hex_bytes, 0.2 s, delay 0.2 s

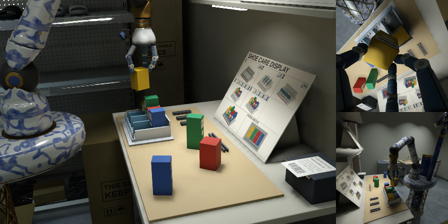R -97 287 1245, -1 100 -1, 82 2 57, 38, tips 0 -56 147, 10 6 146, -10 7 146. Base. Camera 1388, -1 35 94, 100 4 0

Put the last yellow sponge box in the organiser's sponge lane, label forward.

90880988480B7F13ECD76800800800800800800800800800800800800
